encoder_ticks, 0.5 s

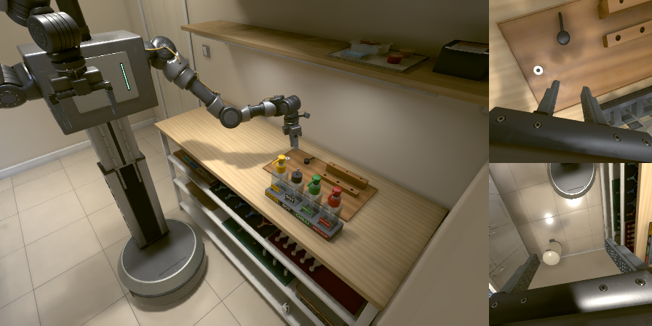R joints 153 13 -121 124 -42 43 -158, 373 -103 510, 0 0 -100, 0 100 0, 110. L joints 35 23 58 66 -65 -101 -116, 499 646 135, 20 6 -98, 86 -49 15, 37. Torso joints 930. Base. Camera 1110 -192 819, -60 51 -61, 66 75 -2
3786,2199,666,3464,1565,2532,255,110,2441,2313,2713,2804,1305,900,730,37,930,0,0,2048

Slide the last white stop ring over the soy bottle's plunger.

3785,2200,665,3464,1565,2532,254,110,2379,2384,2640,2688,1486,923,895,37,930,0,0,2048
